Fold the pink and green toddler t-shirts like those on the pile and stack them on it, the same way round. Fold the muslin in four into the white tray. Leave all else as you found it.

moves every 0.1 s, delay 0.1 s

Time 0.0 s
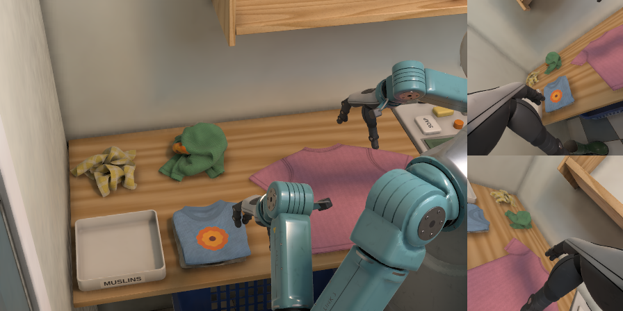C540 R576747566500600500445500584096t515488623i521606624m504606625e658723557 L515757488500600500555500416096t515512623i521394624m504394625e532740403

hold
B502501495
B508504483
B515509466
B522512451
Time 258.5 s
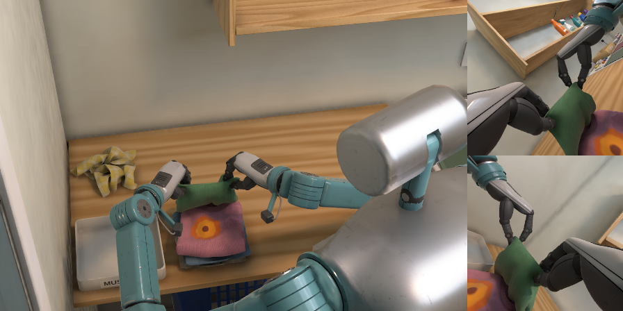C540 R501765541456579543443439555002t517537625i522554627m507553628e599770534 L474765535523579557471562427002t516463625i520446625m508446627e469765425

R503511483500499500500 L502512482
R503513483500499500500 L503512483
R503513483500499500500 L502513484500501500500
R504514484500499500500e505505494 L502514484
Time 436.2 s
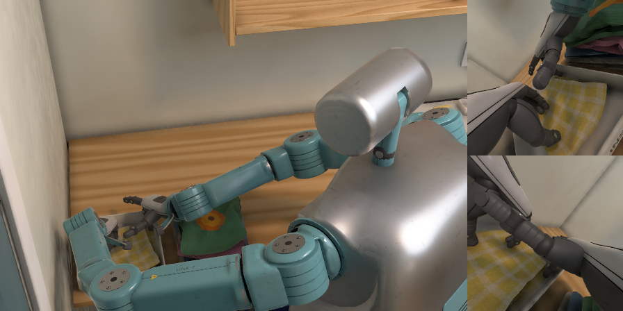C540 R451804540478598503439484578084t622501531i527643597m504557625e544749547 L430804521500600502499502400046t515484625i521423625m504423625e455737434

R502469499499500500500e499486513 L500470499500498500500
R504466499499501500500e499484514 L500467498501496500500
R506466498e499485514 L501469497501495500500
R508466498499501500500e499480515 L502470495500494500500
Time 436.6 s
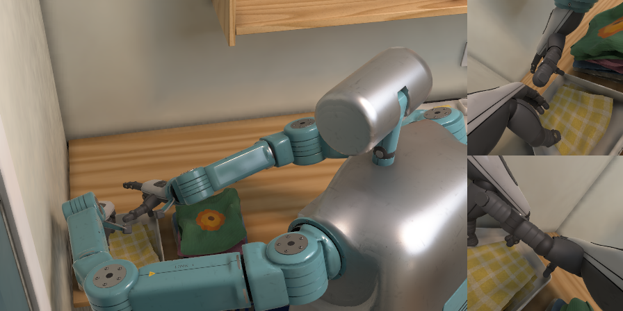C540 R453791540478598502440485579084t622501531i527643597m504557625e544744552 L430791521500600502503502400046t515484625i521423625m504423625e453731431

R510467498499501500500e500478515 L502470493500494500500
R512467499499501500500e502481515 L503470492501494500500
R513469498e502481514 L504473491501494500500
R512474498499501500500e500480511 L503478491500496499500
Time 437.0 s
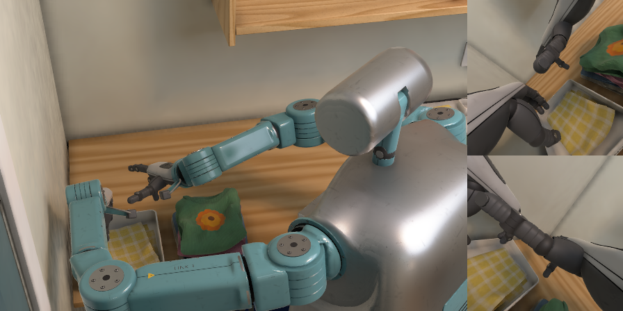C540 R457777539478597501441485579084t622501531i527643597m504557625e544736558 L431778518499600503512503401046t515484625i521423625m504423625e453724425

R509482499e501484508 L502484493500497499500
R505491499 L501492497
R502497500500500499500
hold
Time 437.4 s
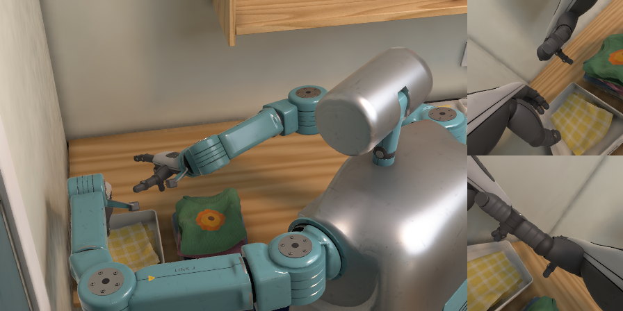C540 R461770538478597501442486580084t622501531i527643597m504557625e545729562 L432773516500600503516503401046t515484625i521423625m504423625e453721421

L500500500
R500499500t497495517i498484514m500516502 Lt500503500i500497500m500497500
R504495501t481487549i494460527m500538501 L502496498500499500500t500508500i500492500m500491500
R508490504500500499500t456484569i495467523m500544500 L504490496500497501500t500513500i500487500m500486500
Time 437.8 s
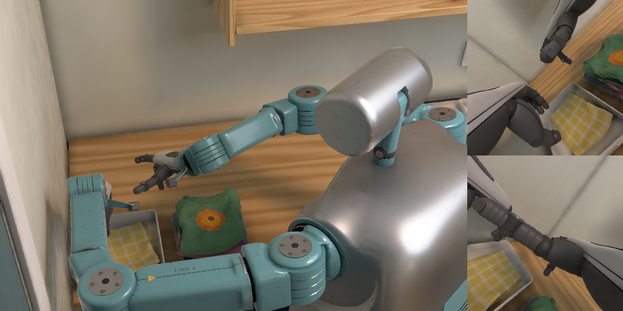C540 R461770538478598501442486580088t620498542i525634606m504567627e545729562 L432773515500600503516503401049t515485625i521421625m504421625e453721421

R515483508501501498500t427489566e507484514 L506482493501495501500t500516500i500484500m500484500
R522478510501501497500t414500543i499494503m500515498e509476518 L508478491501493500500t500518500i500483500m500483500
R526477512501500497500e512479520 L509477490501493500500t500516498m500485499
R527479513500500497500t469505505 L510479490501493500500i500493499
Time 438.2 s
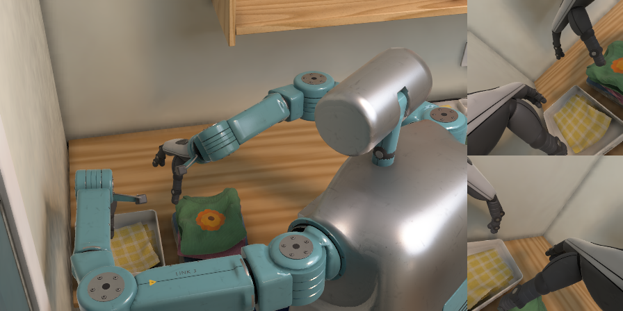C540 R468762542481598502442487580096t534484621i521607624m504605626e547723567 L435765512499600505524505403091t515506624i521400626m504400626e454719417

R528482514501501496500 L509482490500493500500i500496499
R529485514501501496500t497501500 L508484491500494500500
R530487515501500496500e518487518 L508485492500495500500
R530487516501500496500t499500500e520479518 L508487491500495499500
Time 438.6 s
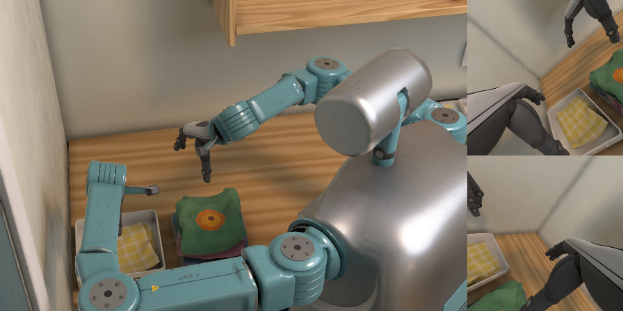C540 R481755548485599504442488580096t516488623i521606624m504606625e554719576 L439757508498600505533506406096t515512623i521394624m504394625e455716412

R531488516501501496500e521480517 L508488491500495499500
R532490516501501495500e522482516 L507489492500496500500
R533493516502500495500e525481516 L506491493499496500500
R532495516502500496500e526478514 L506493493500496500500
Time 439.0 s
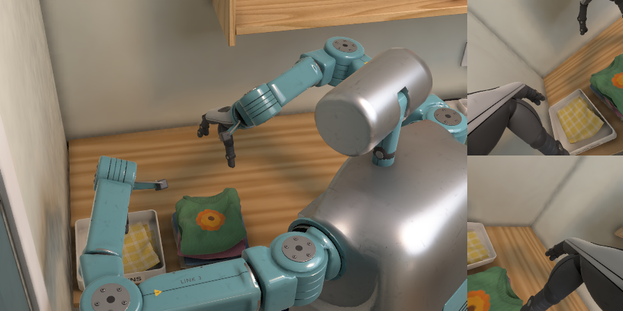C540 R494750555491599506442490581096t515488623i521606624m504606625e563711584 L442752505498600505539506408096t515512623i521394624m504394625e456714408

R525496513501501497500e522482511 L505495494500496500500
R517498509e516488507 L503498496
R508500504500500498500e507496503 L501499499
Re502498501
